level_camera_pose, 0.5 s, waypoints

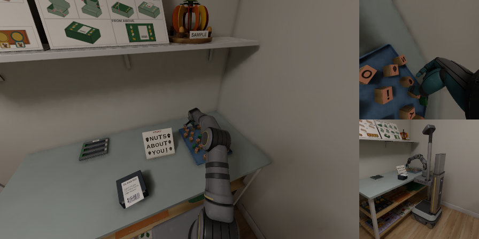R 101 617 722, 29 95 8, -30 1 96, 17, tips 13 18 104, 13 60 106, 5 37 62. Base. Camera 678, 0 62 79, 100 0 0
R525654430529595508470501596017t500500500i500500500m500500500 B500500500

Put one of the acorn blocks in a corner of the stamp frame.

R526660432530595509471500596017i500500499
